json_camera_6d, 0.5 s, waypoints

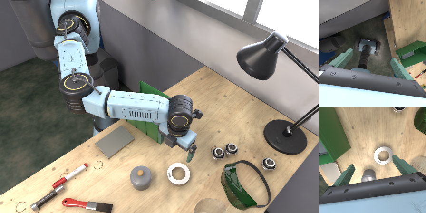R 53 148 779, -2 65 76, 78 49 -40, 110. L -35 -501 971, 0 66 75, 15 75 -65, 110. Camera 804, 0 -66 -76
{"right": {"position": [0.053, 0.148, 0.779], "rotation": [0.628, -0.583, 0.515, 0.778, 0.488, -0.395], "gripper": 0.110}, "left": {"position": [-0.035, -0.501, 0.971], "rotation": [0.989, -0.114, 0.096, 0.149, 0.746, -0.649], "gripper": 0.110}}

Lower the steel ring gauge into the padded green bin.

{"right": {"position": [0.073, 0.216, 0.788], "rotation": [0.628, -0.582, 0.517, 0.778, 0.479, -0.406], "gripper": 0.110}, "left": {"position": [-0.035, -0.501, 0.971], "rotation": [0.989, -0.114, 0.097, 0.149, 0.746, -0.649], "gripper": 0.110}}
